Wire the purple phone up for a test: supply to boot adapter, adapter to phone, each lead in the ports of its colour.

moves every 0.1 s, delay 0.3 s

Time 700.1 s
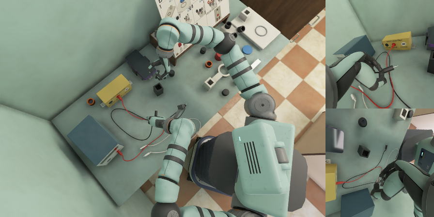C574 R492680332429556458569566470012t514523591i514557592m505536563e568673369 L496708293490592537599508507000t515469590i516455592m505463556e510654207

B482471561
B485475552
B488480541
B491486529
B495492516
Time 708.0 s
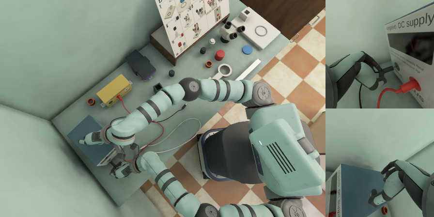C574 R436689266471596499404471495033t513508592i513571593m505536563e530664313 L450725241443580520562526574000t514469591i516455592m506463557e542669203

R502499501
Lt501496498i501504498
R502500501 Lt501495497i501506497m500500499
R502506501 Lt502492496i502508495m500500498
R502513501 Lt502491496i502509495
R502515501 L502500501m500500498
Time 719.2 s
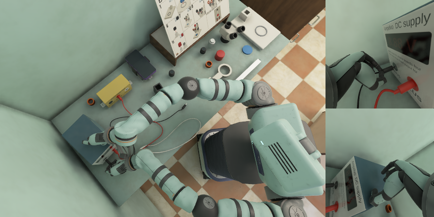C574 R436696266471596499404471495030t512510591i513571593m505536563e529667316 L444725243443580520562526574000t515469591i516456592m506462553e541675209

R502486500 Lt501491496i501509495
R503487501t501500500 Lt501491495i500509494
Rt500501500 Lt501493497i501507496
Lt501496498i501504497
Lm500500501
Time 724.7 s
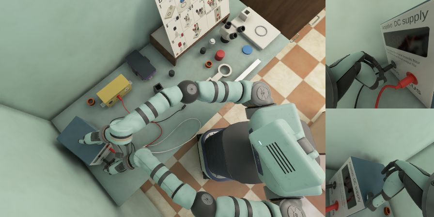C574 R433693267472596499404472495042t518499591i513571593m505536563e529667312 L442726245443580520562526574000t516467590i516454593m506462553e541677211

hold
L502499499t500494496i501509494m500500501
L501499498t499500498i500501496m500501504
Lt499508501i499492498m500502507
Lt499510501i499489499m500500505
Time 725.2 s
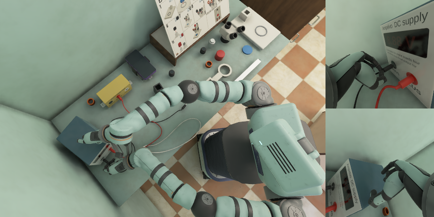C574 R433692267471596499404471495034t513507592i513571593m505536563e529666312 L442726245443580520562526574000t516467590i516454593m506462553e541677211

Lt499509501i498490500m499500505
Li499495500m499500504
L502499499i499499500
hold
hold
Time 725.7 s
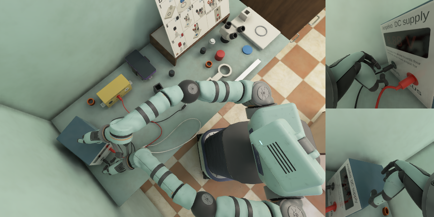C574 R433692267471596499404471495033t513508592i513571593m505536563e529666312 L442726244443580520562526574009t515476591i515445591m506463559e541677211

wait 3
R504499501 L504499500 B501501500
R505499503 L505499502 B503502500
R506498503 L505498502 B504503500
R506499503 L506499503 B505504500
R508498505 L508498504 B506504500
R510498506 L509498506 B508505500
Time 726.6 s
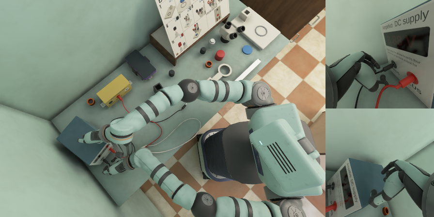C574 R433692268471596499404471496033t513508592i513571593m505536563e529666313 L442726245443580520562526574012t514478591i514443591m505464562e541677210

R510499508 L510498507 B509506500
R510499508 L510499507 B509507500
R511499508e500503513 L511499507t500499500 B510508500
R513498508 L512497508 B511508500
R513499509 L512498509 B512508500
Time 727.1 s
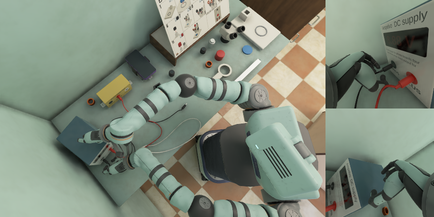C574 R433692268471596499404471496033t513508592i513571593m505536563e526664318 L442726245443580520562526574012t514478591i514443591m505464562e537675208

R513499510 L513499510 B513509500
R513499510 L513499510 B513510500
R513498510 L514498509 B513509500
R514498510 L514498510 B513509500
R514498511 L514498511 B513510500
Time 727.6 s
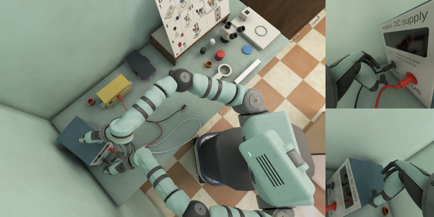C574 R433692268471596499404471495033t513508592i513571593m505536563e522663322 L442726245443580520562526574011t514477591i514443591m505464562e532672204

R513499510 L513498510 B513510500
R513498509 L513498508t500501500 B513509500
R512498509 L512499509 B512508500
R512498509 L512499510 B512508500
R512498509 L512498509 B511508500
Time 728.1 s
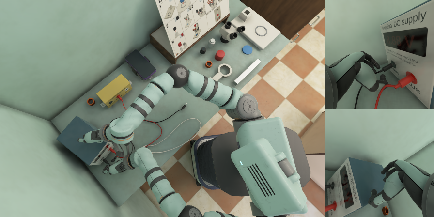C574 R434692268471596499404471495033t513508592i513571593m505536563e518662326 L442726245443580520562526574011t514477591i514443591m505464562e527668201

R510498508 L511498507 B510508500
R510498507 L510498506 B509507500
R509498506 L509498505 B508506500
R508499505 L508498506 B507505500
R507498505 L506498505 B506504500
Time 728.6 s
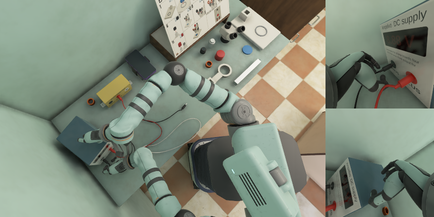C574 R433692268471596499404471495033t513508592i513571593m505536563e516661328 L442726245443580520562526574011t514478591i514443591m505464562e522667198

R506498503 L505498503 B505503500
R504498502 L505498502 B504503500
R503498501 Lt500499500
hold
hold
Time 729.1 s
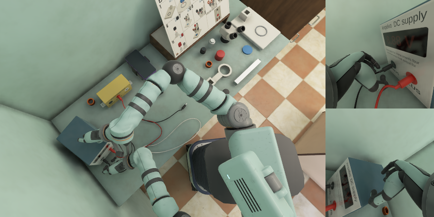C574 R433692268471596499404471495033t513508592i513571593m505536563e515660329 L442726245443580520562526574012t514478591i514443591m505464562e520666197

hold
L501499499
hold
hold
hold
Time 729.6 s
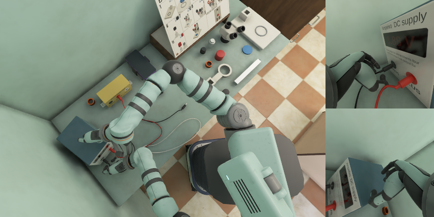C574 R433692268471596499404471495033t513508592i513571593m505536563e515660329 L442726245443580520562526574011t514477591i514443591m505464562e519665197

hold
Le497508497
Le496511494
R498498499 Le496512493
R490498501500502500500 L501499499499498499500
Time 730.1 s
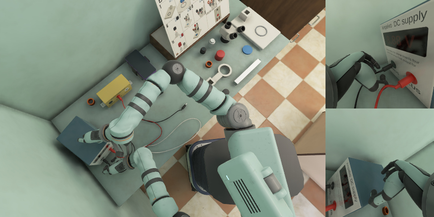C574 R433692268471596499404471495033t513508592i513571593m505536563e515660329 L442726245443580520562526574011t514477591i514443591m505464562e519666197

R481499503500503500500 L500499499499496499500
R472498505500504500500 L500499499499496498500
R467498506500505500500 L500499498498495498500t500501500
R465498506500506501500 L500499498498495499500
R465498506501506501500 L501499498499497499500
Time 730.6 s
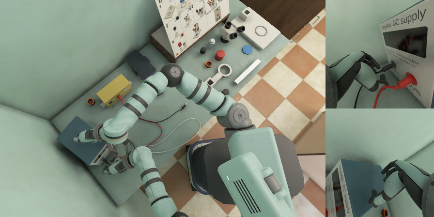C574 R427692269472596499404472498033t513508592i513571593m505536563e513661326 L442726245444581517560526576011t514477591i514443591m505464562e518669196

R464497505501506501500
R467497505500505501500 L501498499
R474498504500504502500
R482498503500503502500
R493498501501502501500
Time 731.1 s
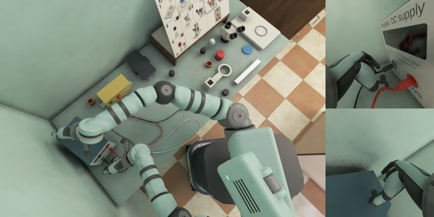C574 R406692272473596502404473509033t513508592i513571593m505536563e506664310 L442726244445583512556526579011t514478591i514443591m505464562e519670200

hold
hold
R503498500
hold
hold
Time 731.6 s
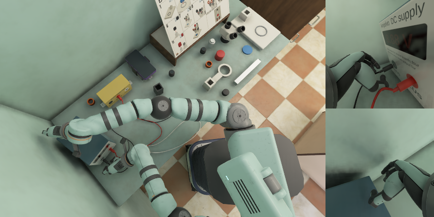C574 R399692274472596504405472512033t513508592i513571593m505536563e503667296 L442726244445583512556526578012t514478591i514443591m505464562e519670200

L501498498
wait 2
Lt500499500
Lt501495500i501505501
hold
Li500505500
Lt500498500i500506500
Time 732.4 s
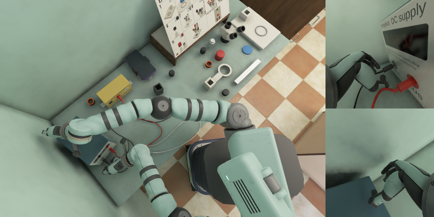C574 R399692274472596504405472512033t513508592i513571593m505536563e503667296 L442726244445583512556526578011t514478591i514443591m505464562e519670200

Li501506500
Lt500498500i501506500
Lt500498500i501506499
Lt500497500
Lt500496499i500503499
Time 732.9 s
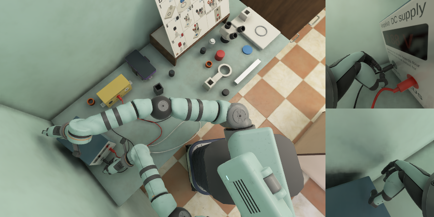C574 R399692274472596504405472512033t513508592i513571593m505536563e503667296 L442726244445583512556526578002t515473591i515451592m505464562e519670200

Lt500499499
Lt500497498i501504498m500500498
Lm500500497
Lt500496498i501504497
Lm500500497
Li500504498
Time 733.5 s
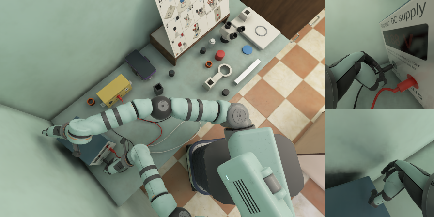C574 R399692274472596504405472512033t513508592i513571593m505536563e503668296 L442726244445583512556526578000t515471591i516456592m505464562e519670200

Lm501500497
Lt500496498
R503502500 Lt501493497i502507496m500500498
R504506499 Lt501491496i502508495m500500498
R504508499 Li502508495
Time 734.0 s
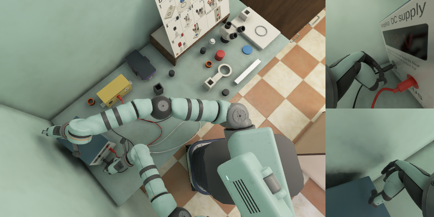C574 R399692274472596504405472512033t513508592i513571593m505536563e503667296 L442726244445583512556526578000t515470590i516457592m505464557e519670200

R503508499 Lm500499498
R503506499 L500498500
R503505499 L499498500
R503505499 L499498501t501493497m500499499
L498499502t501492496
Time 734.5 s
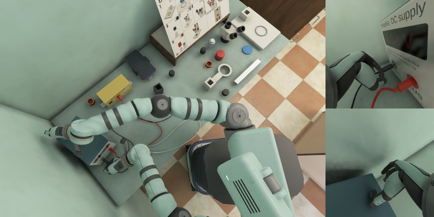C574 R399696274472596504405471512033t512508592i513571593m505536563e503669298 L441726244445583512556526578000t515470590i516457591m506463554e519670200

L497499502
Rt502496501 L496499502e499510502
Rt503496501 L496499502e498511503
Rt503495501 L496499503
Rt504495501 L496499503
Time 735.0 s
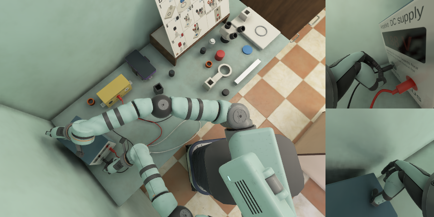C574 R400696274472596504405472512030t511511591i513571593m505536563e503670298 L441726244445583512556526579000t514468589i516457591m506462553e519671201

Rt505493501 L496499503
L497498503
Rt506492501
R501500498t507491501
R501494498t508491501 L499498501
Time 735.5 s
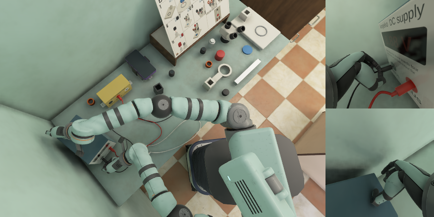C574 R400696274472596504405472512030t510511591i513571593m505536563e503670298 L440726245445583512556526579000t513468589i516458590m506462553e519673201

R501490498 L500498500
R502486499t503497500
R503488500t497503500
Rt496505500 L501497501
Rt496504499
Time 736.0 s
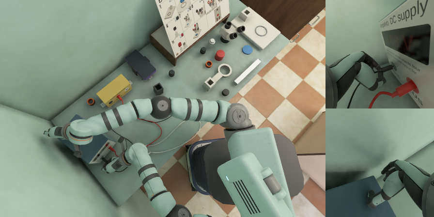C574 R399694273472596504405472512038t517503593i513571593m505536563e503669297 L439727245445583512556526579000t514468589i516459590m506462553e519673201

hold
hold
hold
R504499501
hold
hold
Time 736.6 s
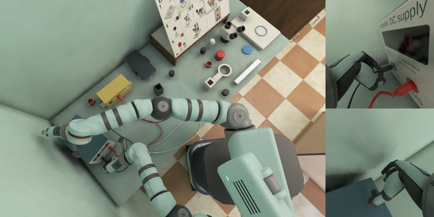C574 R399692273472596504405471512033t513508592i513571593m505536563e503668296 L439726245445583512556526579000t514468589i516459590m506462553e519673201

hold
R504499501497502500500 L501497501
R503499503494504501500 L502497502
R503499505492507501500
R503498507490510500500 L503496502
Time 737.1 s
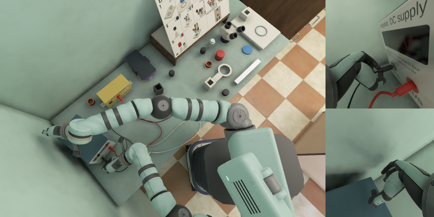C574 R399692274472596504405472513033t513508592i513571593m505536563e503667297 L439726245445583512556526579000t514468589i516459590m506462553e519673201

R503498508488511500500 Le499507501
R503497507487511501500 Lt502493497i502507496
R503497508487512501500
R503498508487512501500
R503498507487512501500
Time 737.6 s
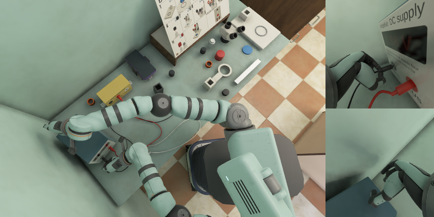C574 R399692276471595490409475533033t513508592i513571593m505536563e503667299 L440726245445583512556526579000t514467589i516459590m506462553e519673201

R503498507487511501500
R503498508487511501500
R503498508487512501500
R504498507487512501500
R504498507487511501500
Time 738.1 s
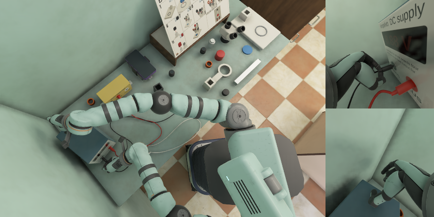C574 R398691280466590474419486558033t513508592i513571593m505536563e504668301 L440726245445583512556526579000t514467590i516459591m506462553e519674201

R503498507487511501500
R503498507487512501500
R503498507487512501500
R503498507487511501500
R503498506488511501500
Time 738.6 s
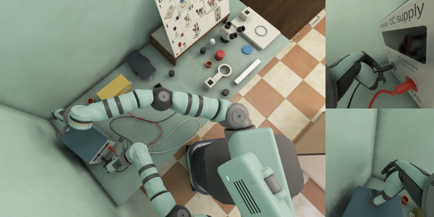C574 R398690284457581460435502576033t513508592i513571593m505536563e504668305 L440726245445583512556526579000t514467590i516459591m506462553e519674201

R503498505489510501500
R503498504491507500500
R504498503494505500500
hold
hold
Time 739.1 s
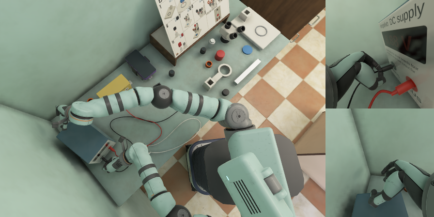C574 R398690287447571453451520585033t513508592i513571593m505536563e504669307 L440726245445583512556526579000t514467590i516459591m506462553e519674201

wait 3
R503498499
hold
R503497499
hold
hold
Rt498506501i503497502m500497500
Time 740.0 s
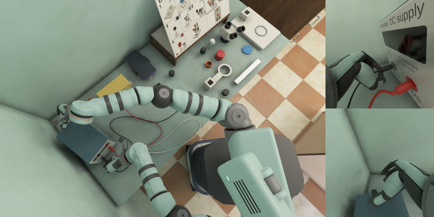C574 R398690287446569452454524586033t513508592i513571593m505536563e504669308 L440726246445583512556526579000t514467590i516459591m506462553e519674201

Rt499511501m500500503
Rt499511501m500501504
Rt500511501i502497502m500501505
Rt501511500i502497502m500501504
Rt501511500i502497502m500501504
Rt501511499i502497502m500500503
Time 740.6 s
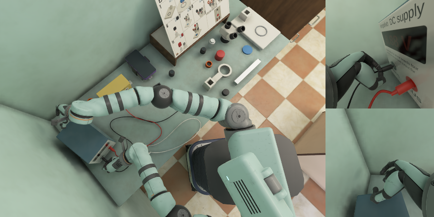C574 R398689287446569452454524585023t512516593i515568595m505536565e504669307 L440726246445583512556526579000t514467590i516459591m506462553e519674201

Rt501511498i502497501m500500503
Rt501511498i502497502
Rt501511497i501497501m500500502
Rt500508499i500497501m500499502
Rt499505500i499497501m500499502
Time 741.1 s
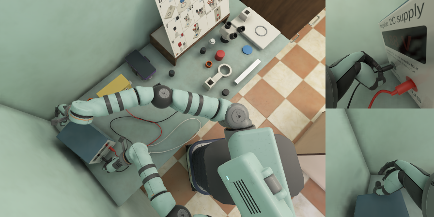C574 R398689287446569452454524585005t512533593i519564598m505536571e504669307 L440726246445583512556526579000t514467590i516459591m506462553e519674201

R503499500t497501505i499488502m500499508
R500504502t497498507i499488502m500499508
R498509504t497497506i499488501m500500508
R496512506t498498505i499488500m500501508
R496512506t498499503i499491500m500501508
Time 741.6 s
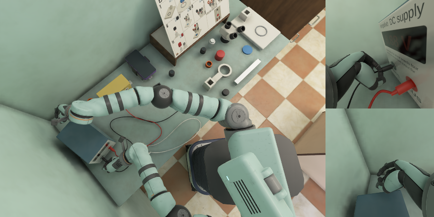C574 R398690287446569452454524586000t512543593i519557600m505536576e504669307 L440726246445583512556526579000t514467590i516459591m506462553e519674201

R496511505t498499503i500496502m499501508
R498509504500501500500t498499502i500502503m499501508
R502505502i500504503m500502508
Rm500503508
R505499501m500503507
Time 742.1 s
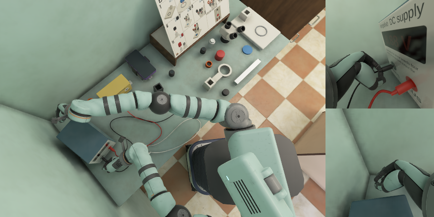C574 R393696290446569451454524585000t508533603i518542602m505536586e502673301 L440726246445583512556526579000t514467590i516459591m506462553e519674201

Rm499504507
Rm499504507
Rm499505506e499504502
R506500500m500504504
R506503500
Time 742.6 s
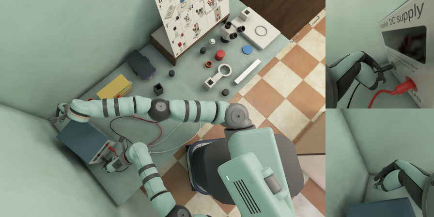C574 R392698291446569452454524586000t507531605i518546605m504541599e502674296 L440726246445583512556526579000t514467590i516459591m506462553e519674201

R507503500
R507504499
R506504500
R506504500
R506503499
